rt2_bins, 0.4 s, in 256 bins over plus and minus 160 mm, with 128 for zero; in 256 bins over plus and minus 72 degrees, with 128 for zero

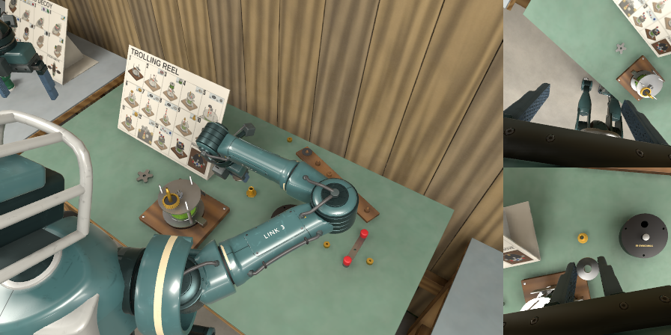R 432 -271 171, 30 -18 -94, -49 -87 1, 33. L 438 208 415, -1 0 -100, 0 -100 0, 110. Base. Camera -223 -403 990, 64 9 -77, 11 -99 -3

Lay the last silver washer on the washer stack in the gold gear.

0 99 208 148 128 128 128 202 128 128 128 128 128 128 0 128 128 128
